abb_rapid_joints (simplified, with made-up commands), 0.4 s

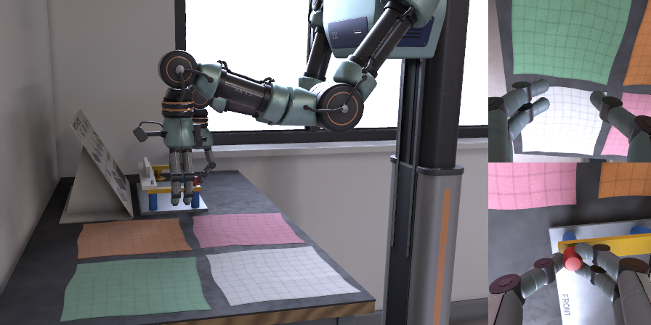R joints 8 -2 94 -1 -100 1, 473 -223 98, 4 1 -100, 100 -1 4, 8, tips 0 -13 144, 12 14 146, -12 12 146. L joints 29 0 79 0 -108 93, 566 237 177, 1 0 -100, 5 -100 0, 45, tips 0 32 145, 12 -31 147, -12 -30 146. Torso joints 856. Base. Camera 656 1197 426, -22 -96 -19, -98 22 1
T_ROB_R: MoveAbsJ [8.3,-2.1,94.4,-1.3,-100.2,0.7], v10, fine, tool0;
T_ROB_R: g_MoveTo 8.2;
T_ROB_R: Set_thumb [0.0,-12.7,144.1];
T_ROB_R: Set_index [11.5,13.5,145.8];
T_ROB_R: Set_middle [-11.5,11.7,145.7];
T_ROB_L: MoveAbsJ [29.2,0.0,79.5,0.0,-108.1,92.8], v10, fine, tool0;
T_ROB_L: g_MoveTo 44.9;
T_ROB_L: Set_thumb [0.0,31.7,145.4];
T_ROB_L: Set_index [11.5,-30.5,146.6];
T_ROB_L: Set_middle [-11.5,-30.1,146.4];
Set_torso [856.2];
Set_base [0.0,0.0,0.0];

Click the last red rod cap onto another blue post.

T_ROB_R: MoveAbsJ [8.3,-2.1,94.3,-1.3,-100.3,0.6], v10, fine, tool0;
T_ROB_R: g_MoveTo 18.3;
T_ROB_R: Set_thumb [0.0,-19.6,144.2];
T_ROB_R: Set_index [11.5,20.3,145.7];
T_ROB_R: Set_middle [-11.5,19.0,145.7];
T_ROB_L: Set_thumb [0.0,32.1,144.9];
T_ROB_L: Set_index [11.5,-30.8,146.5];
T_ROB_L: Set_middle [-11.5,-30.1,146.3];
